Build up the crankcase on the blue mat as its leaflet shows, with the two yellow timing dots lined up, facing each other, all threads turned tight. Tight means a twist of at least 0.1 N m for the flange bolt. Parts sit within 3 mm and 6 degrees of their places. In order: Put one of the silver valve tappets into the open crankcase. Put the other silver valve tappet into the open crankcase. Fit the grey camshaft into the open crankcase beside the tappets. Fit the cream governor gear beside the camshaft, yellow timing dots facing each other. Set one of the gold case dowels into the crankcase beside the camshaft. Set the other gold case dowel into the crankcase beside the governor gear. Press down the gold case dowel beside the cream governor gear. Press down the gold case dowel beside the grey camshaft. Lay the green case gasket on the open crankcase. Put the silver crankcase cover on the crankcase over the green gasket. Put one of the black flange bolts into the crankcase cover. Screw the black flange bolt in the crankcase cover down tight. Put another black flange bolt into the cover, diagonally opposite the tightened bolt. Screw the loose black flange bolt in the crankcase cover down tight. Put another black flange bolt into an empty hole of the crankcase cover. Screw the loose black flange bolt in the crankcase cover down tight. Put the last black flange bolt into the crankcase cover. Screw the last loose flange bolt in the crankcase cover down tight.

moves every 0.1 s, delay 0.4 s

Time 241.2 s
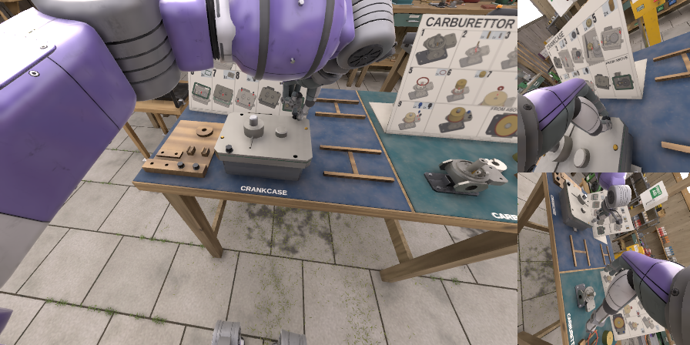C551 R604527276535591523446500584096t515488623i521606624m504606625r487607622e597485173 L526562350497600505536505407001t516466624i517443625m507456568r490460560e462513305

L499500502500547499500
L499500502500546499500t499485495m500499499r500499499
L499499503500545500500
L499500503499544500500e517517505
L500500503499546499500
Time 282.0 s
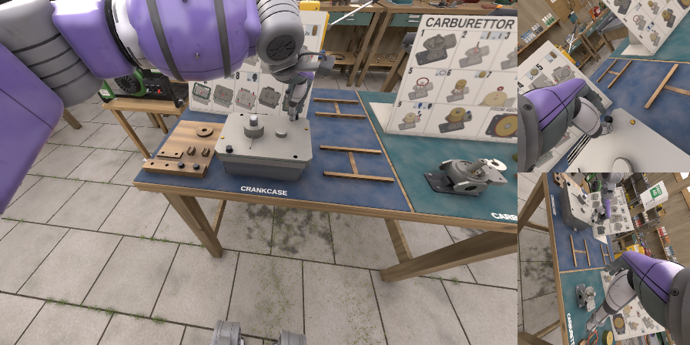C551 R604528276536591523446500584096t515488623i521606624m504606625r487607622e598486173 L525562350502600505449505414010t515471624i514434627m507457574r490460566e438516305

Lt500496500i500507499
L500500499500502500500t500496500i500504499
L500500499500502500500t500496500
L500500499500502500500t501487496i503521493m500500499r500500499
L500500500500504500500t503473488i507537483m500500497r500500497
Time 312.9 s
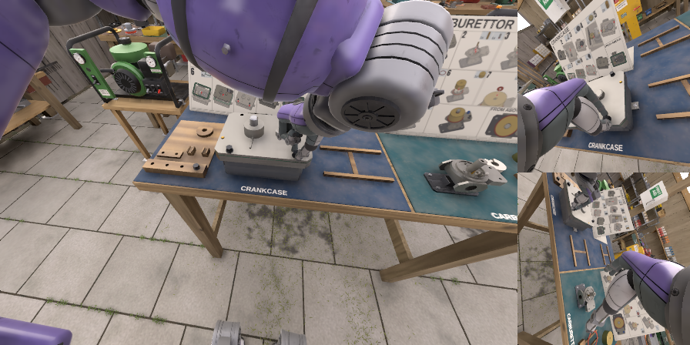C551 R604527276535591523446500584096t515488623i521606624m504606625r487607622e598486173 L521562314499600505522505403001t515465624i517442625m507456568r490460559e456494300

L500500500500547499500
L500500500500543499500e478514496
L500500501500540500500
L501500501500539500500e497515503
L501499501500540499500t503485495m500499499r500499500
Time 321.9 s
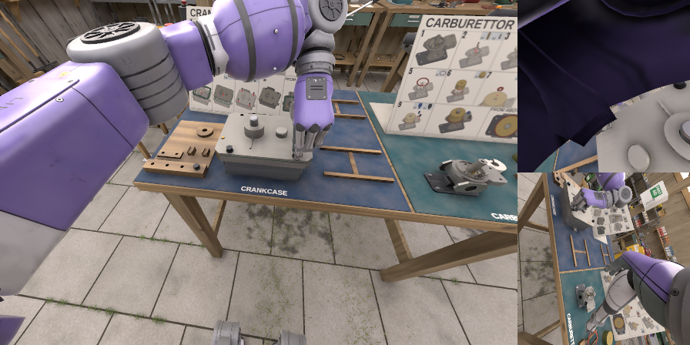C551 R604528276536591523446500584096t515488623i521606624m504606625r487607622e598486173 L521562314500600493503507600001t516465624i516443626m506455562r490457555e464523306

L500500500500478500500t500502500i500498500e477498502
L499500500500464500500t500503500i499496500
L499500501500451501500
L498500500500445500500t500501500m500501505r500502504e441497495
L499500500500445500500t499500500m500501504r500503506
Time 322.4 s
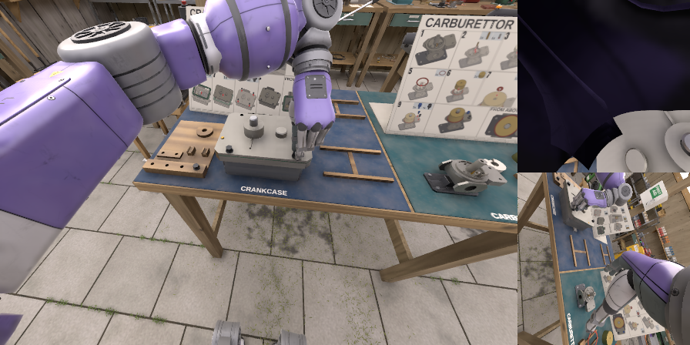C551 R604528276536591523446500584096t515488623i521606624m504606625r487607622e598486173 L521562314500600494491506599005t516468624i516440626m506455562r490457555e460523307

L499500500500445499500i500499499m500501508r500503507
L500500499500445499500m500500504r500501506e458474483
L500499499500451499500r500500505e472460483
L500499499500458500500m500500502
L499500500501462500500
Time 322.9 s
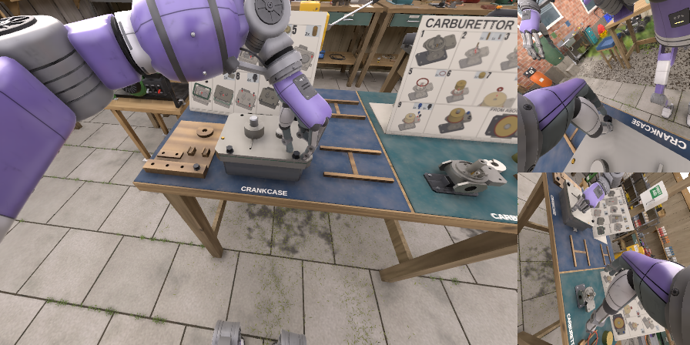C551 R604528276535591523446500584096t515488623i521606624m504606625r487607622e598486173 L521562314503600497419504559009t516470624i515436626m507456565r490459558e435521305

L499500499500462500500m500500502
L500500498500464500500m500500502e506488498
L501500499500463500500m500500502e509506506
L501500501500456500500m500500502e520506510
L501499501500447500500m499500502
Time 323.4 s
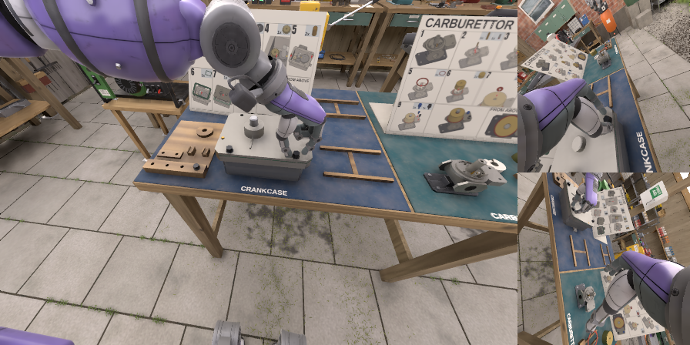C551 R604528276536591523446500584096t515488623i521606624m504606625r487607622e598486173 L521562315504600501403504477009t515470624i515435625m507457571r490460566e423503297

L501499500501443500500
L501499500501443500500e559483504
L501500500501444501500
L501500500500444501500e560492498
L501501500500444501500e555494494
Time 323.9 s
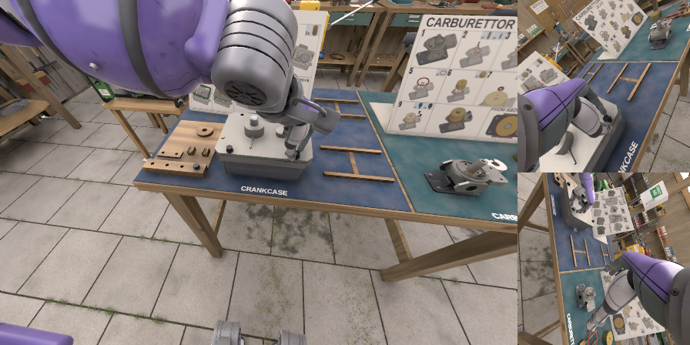C551 R604527276536591523446500584096t515488623i521606624m504606625r487607622e598486173 L521562314502600503445503416009t515470624i515435625m507457573r490460566e432500299

L500500500500443501500
L500500499500443501500e542516499
L501501499499448501500
L501502500499467501500
L500501500
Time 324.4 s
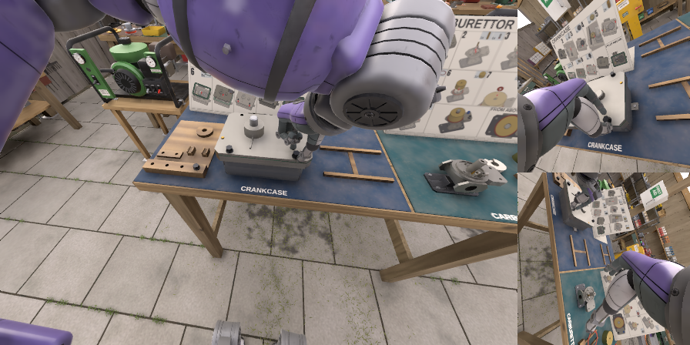C551 R604528276536591523446500584096t515488623i521606624m504606625r487607622e598486173 L521562314499600504543504410009t515470624i515435625m506457574r490460566e461495300

hold
hold
Lt500497500i500501500
Lt500495500i500504500
L500500500500501500500
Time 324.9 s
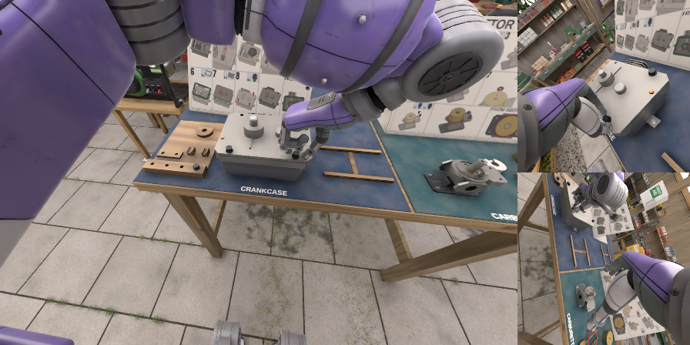C551 R604528276536591523446500584096t515488623i521606624m504606625r487607622e598486173 L521562314495600501591505460009t515470624i515435625m506457574r490460566e475501299

Lt500495500i500504500
L499500500500502500500t500496500i501504500
Lt500501500i501504500
L500500500500502500500t500499499i500501500
L500500500500504500500t500492497i500505498m500500499
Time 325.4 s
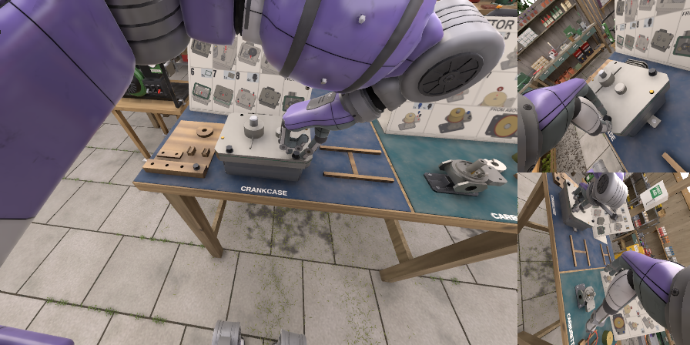C551 R604528276536591523446500584096t515488623i521606624m504606625r487607622e598486173 L521562314495600501591505459004t515466624i515438625m506457574r490460566e475501299

L500500500500511500500t501484495i501511496m501500497r500500497
L500500500500520500500t502481494i503516494
L500500500500534500500m500500497r500500497e481481497
L499500501500547499500t501483494m500500497r500500497
L499500501500553499500m500500497
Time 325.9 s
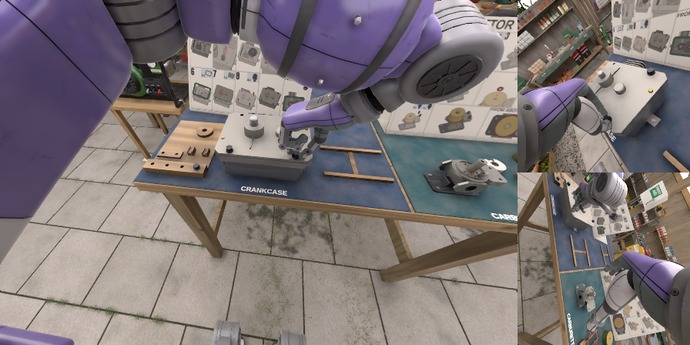C551 R604528276536591523446500584096t515488623i521606624m504606625r487607622e598486173 L521562314495600501589505455002t515466624i516441625m506457574r490460566e474500299

L499500501500555499500t502483494m500500497r500500497
L499500501500556500500m500500497r500499497
L500500501500555500500e442509501
L500500501500555499500m500500497r500499497
L500500501499555499500e443518495
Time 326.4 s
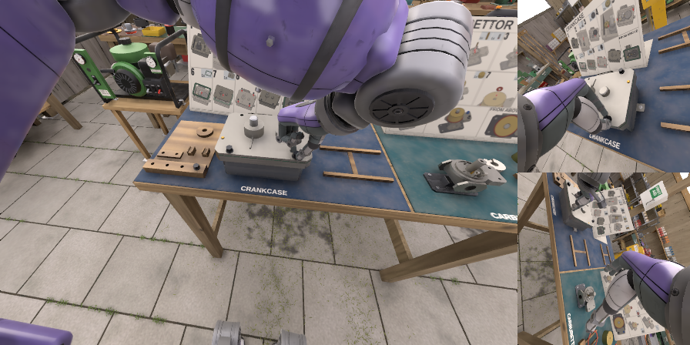C551 R604528276535591523446500584096t515488623i521606624m504606625r487607622e598486173 L521562314498600504542505410000t515464624i517441625m506457569r490460561e461495300

L500500501499551499500
L500500501499548499500t503483494m500499498r500499499e466514493
L500500500500544499500
L501500501500542499500
L501500501500541499500e496519504
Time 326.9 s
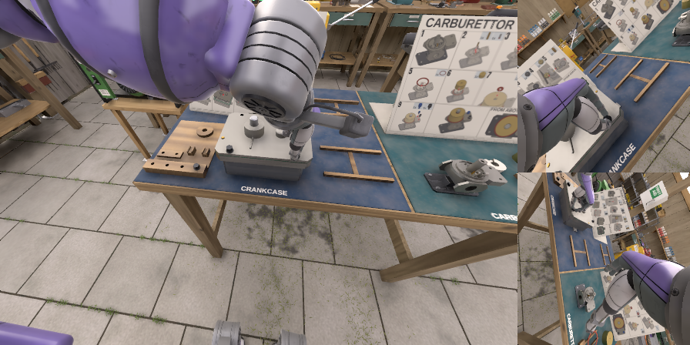C551 R604528276535591523446500584096t515488623i521606624m504606625r487607622e598486173 L521562314502600504447504416000t515464624i517441625m507457565r490458557e432500300

L501500500500542499500
L501500500500543499500
L501500500500545500500e522526513
L501500500500550500500
L501500499500554500500
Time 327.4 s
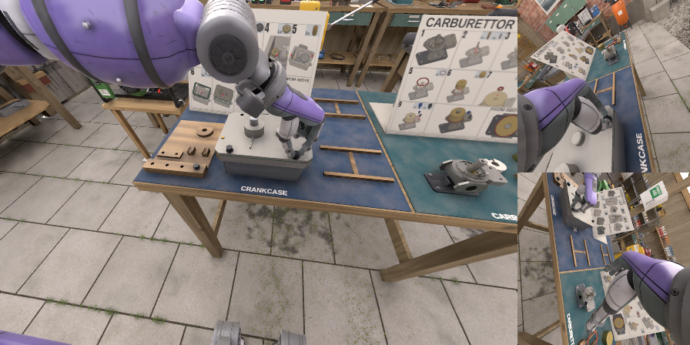C551 R604527276536591523446500584096t515488623i521606624m504606625r487607622e598486173 L521562314504600500402504480000t516464624i517441625m507456563r490457556e422508299

L501500499500557500500e554511512
L501500499500556500500
L501499499500556501500e561498502
L500499498500548501500
L500499498501526501500
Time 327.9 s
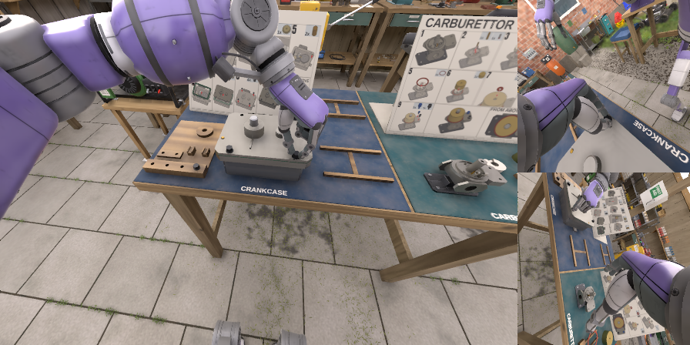C551 R604528276536591523446500584096t515488623i521606624m504606625r487607622e598486173 L521562315504600496421506561000t516464624i517441625m507456563r490457556e435522305

L500499499501509502500
hold
hold
L499499499501499501500t501489497i501509497
L499499499500498500500t500498500i500502500
